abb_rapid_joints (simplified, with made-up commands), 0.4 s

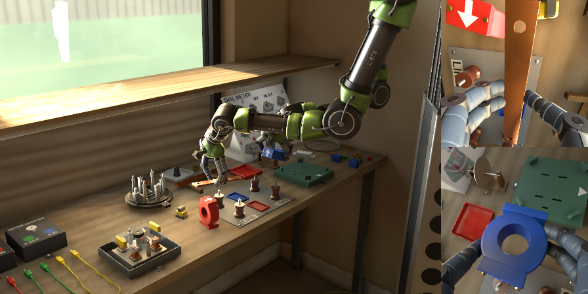R joints -44 -2 92 -56 -83 -135, 422 -98 134, 4 -55 -84, -98 13 -13, 68, tips 0 -43 145, 12 42 147, -12 41 147. L joints -5 11 80 21 -58 150, 583 139 110, -5 -3 -100, 86 -50 -3, 19, tips 0 18 145, 12 -18 146, -12 -18 146. Torso joints 764. Base. Camera 208 1437 702, 25 -91 -33, -97 -26 -1
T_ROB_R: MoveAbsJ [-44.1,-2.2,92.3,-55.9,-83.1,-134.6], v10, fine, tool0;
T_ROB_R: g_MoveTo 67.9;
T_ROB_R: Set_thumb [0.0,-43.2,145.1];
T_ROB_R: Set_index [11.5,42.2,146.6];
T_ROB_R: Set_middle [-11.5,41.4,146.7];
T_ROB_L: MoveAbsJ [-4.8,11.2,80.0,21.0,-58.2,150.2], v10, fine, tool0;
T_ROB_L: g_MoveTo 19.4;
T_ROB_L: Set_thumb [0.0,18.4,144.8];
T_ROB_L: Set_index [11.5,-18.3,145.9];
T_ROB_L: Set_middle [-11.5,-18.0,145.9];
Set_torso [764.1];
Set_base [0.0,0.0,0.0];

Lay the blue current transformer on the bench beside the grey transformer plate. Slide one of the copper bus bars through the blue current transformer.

T_ROB_R: MoveAbsJ [-42.1,-5.9,103.3,-52.1,-74.3,-125.2], v150, fine, tool0;
T_ROB_R: g_MoveTo 53.3;
T_ROB_R: Set_thumb [0.0,-23.4,142.1];
T_ROB_R: Set_index [11.5,25.5,144.6];
T_ROB_R: Set_middle [-11.5,23.6,144.6];
T_ROB_L: MoveAbsJ [-4.8,11.2,80.2,21.0,-58.3,150.2], v10, fine, tool0;
T_ROB_L: g_MoveTo 4.7;
T_ROB_L: Set_thumb [0.0,2.7,138.6];
T_ROB_L: Set_index [11.5,-4.9,141.3];
T_ROB_L: Set_middle [-11.5,-3.4,140.2];
Set_base [-0.1,0.0,0.0];
